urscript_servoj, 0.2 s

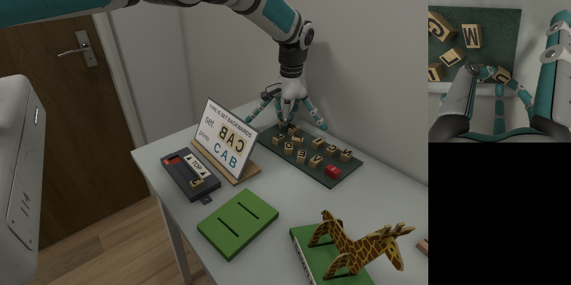R joints -20 81 41 0 58 -27, 737 248 34, 0 0 -100, 67 74 -1, 27, tips 0 -23 146, 109 -35 133, 13 19 146, -12 16 145, -109 -35 133. Torso joints 832. Base. Camera 267 -270 482, 31 73 -61, 89 -45 -7
servoj([-0.3508, 1.4074, 0.7187, -0.0023, 1.0173, -0.4779])
rq_move(211)
set_thumb([0.000, -0.023, 0.146])
set_index([0.109, -0.035, 0.133])
set_middle([0.013, 0.019, 0.146])
set_ring([-0.012, 0.016, 0.145])
set_little([-0.109, -0.035, 0.133])
set_torso([0.832])
set_base([0.000, 0.000, 0.0000])

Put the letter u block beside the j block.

servoj([-0.3509, 1.3707, 0.7539, -0.0022, 1.0186, -0.4779])
rq_move(236)
set_thumb([0.000, -0.019, 0.145])
set_index([0.106, -0.035, 0.135])
set_middle([0.011, 0.015, 0.145])
set_ring([-0.011, 0.015, 0.145])
set_little([-0.106, -0.035, 0.135])
